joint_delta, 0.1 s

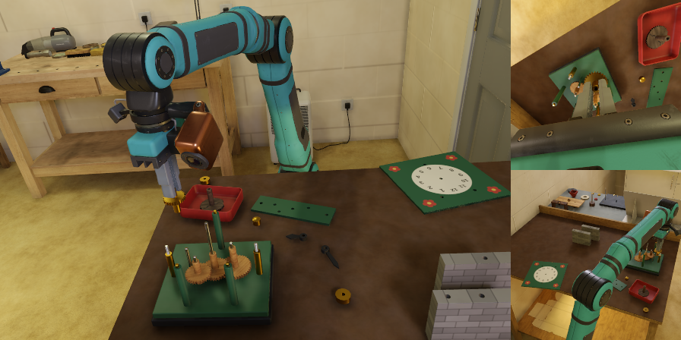R joints 10 15 69 0 96 -95, 788 -132 1080, 0 0 -100, -100 10 0, 11. Base. Camera 1335 164 1453, -83 -21 -51, -19 98 -10

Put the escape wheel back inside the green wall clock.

R476545448502505503489 B500500500
